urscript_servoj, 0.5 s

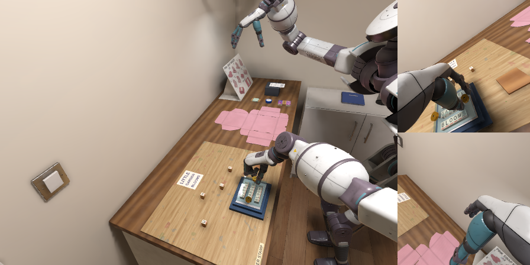R joints 115 60 -47 115 -101 107 -134, 619 -311 1375, 0 0 -100, 100 0 0, 119, tips 21 -14 152, 30 130 154, 6 130 155. L joints 100 71 -93 134 44 -61 61, 572 222 938, 0 0 -100, -97 25 0, 0, tips 4 -43 154, 39 -71 155, 9 -54 88. Torso joints 473. Base. Camera 642 915 1644, 19 -81 -56, -98 -18 -8
servoj([2.0064, 1.0514, -0.8133, 2.0015, -1.7679, 1.8649, -2.3364]) # right
rq_move(0) # right
set_thumb([0.021, -0.014, 0.152]) # right
set_index([0.030, 0.130, 0.154]) # right
set_middle([0.006, 0.130, 0.155]) # right
servoj([1.7480, 1.2340, -1.6204, 2.3440, 0.7646, -1.0565, 1.0642]) # left
rq_move(255) # left
set_thumb([0.004, -0.043, 0.154]) # left
set_index([0.039, -0.071, 0.155]) # left
set_middle([0.009, -0.054, 0.088]) # left
set_torso([0.473])
set_base([0.000, 0.000, 0.0000])

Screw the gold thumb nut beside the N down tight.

servoj([1.7475, 1.2337, -1.6206, 2.3431, 0.7640, -1.0549, 1.0638]) # left
rq_move(226) # left
set_thumb([0.022, -0.035, 0.153]) # left
set_index([0.024, -0.080, 0.154]) # left
set_base([0.000, 0.000, 0.0002])
